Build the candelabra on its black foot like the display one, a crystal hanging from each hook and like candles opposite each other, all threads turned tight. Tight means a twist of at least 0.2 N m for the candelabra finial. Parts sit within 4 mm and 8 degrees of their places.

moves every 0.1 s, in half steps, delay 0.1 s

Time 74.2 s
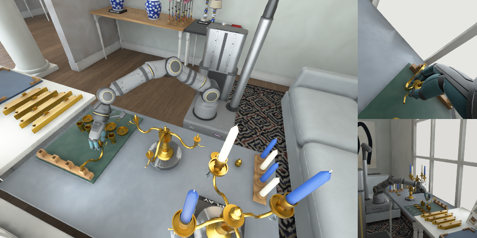C544 R427649357498600495465494407009t511527606i520550605m505548606e497595432

hold
R500500500496500501500
R500496502492500503500
R500484502492500503500
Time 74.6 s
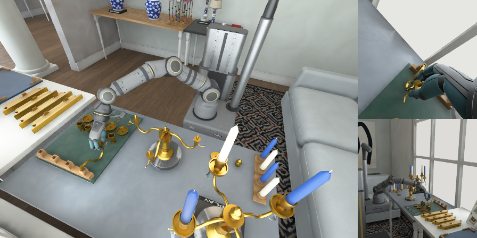C544 R427649357497600493465493407009t511527606i520550605m505548606e497595432

R502472502
R502458500
R502448502
R506428515t501504498
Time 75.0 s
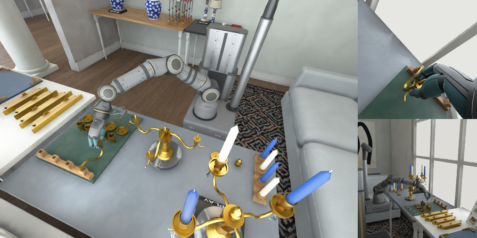C544 R427645357496599490465490407008t510530605i521552605m505548606e498594434

R512408528502500502500t501503499
R522392548t501503498
R529382563502500502500t502507498m500497498
R538380576502500502500t503511497m500498499
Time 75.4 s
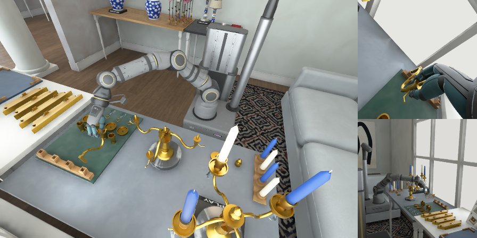C544 R429631362495599491465490407008t510527605i520549605m505545604e501589435

R542380585504500503500t504513496
R550384586504500503500
R558390589504500503500
R568396588
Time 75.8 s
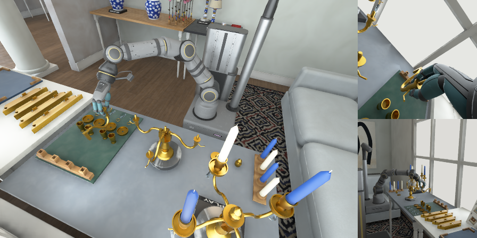C544 R435612375493599492465491407007t511529605i520551605m505546605e511579441

R580404588502500502500
R597418583502500502500
R613436573
R629460559504498501500
